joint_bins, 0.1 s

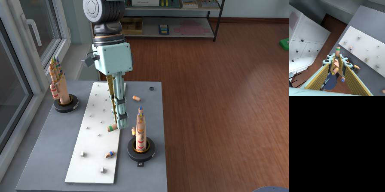R joints 15 57 91 27 49 -62, 824 -85 995, -11 39 -92, 43 -81 -39, 16. Torso joints 329. Base. Camera 741 404 1544, 1 -74 -67, -100 -2 1

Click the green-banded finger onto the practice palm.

132 129 126 133 138 144 0 128 128 128 128
